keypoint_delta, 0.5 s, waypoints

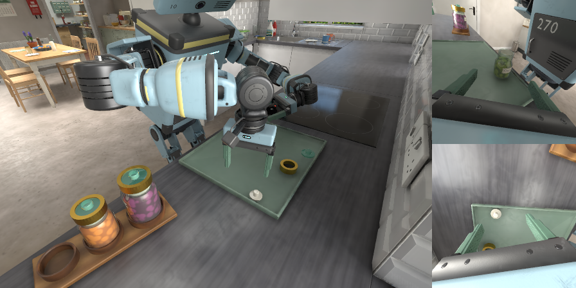R 70 350 398, 0 100 2, -93 -1 37, 91. L 196 392 796, -93 27 -23, -25 -1 97, 110. Base. Camera 1381, -1 57 82, 100 2 0

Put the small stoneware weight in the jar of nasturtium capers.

R538552505507499516497501483 L500500500
